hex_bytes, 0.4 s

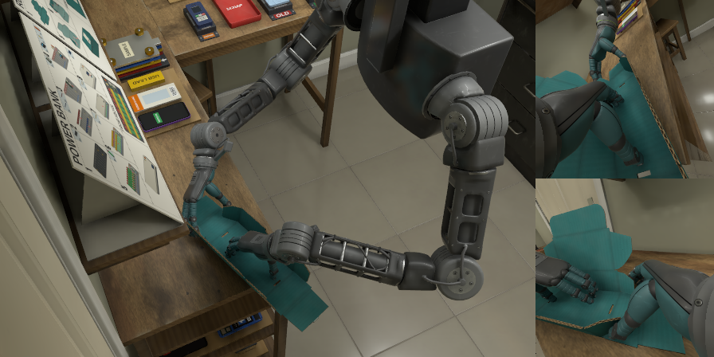R -134 1277 829, 44 71 -55, -73 -7 -68, 96, tips 14 -5 123, 20 106 122, 4 109 122, -12 110 120. L -29 1296 718, -11 99 -10, 78 2 -63, 96, tips 16 12 122, 21 -107 124, 4 -106 125, -13 -108 121. Base. Camera 2110, 0 80 60, 100 0 0

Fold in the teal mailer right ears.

8008008008008008005597FF8BC82380972E82E80073A82980176F8108008008008008008000008008008008008008007F27F6808800800800800800800
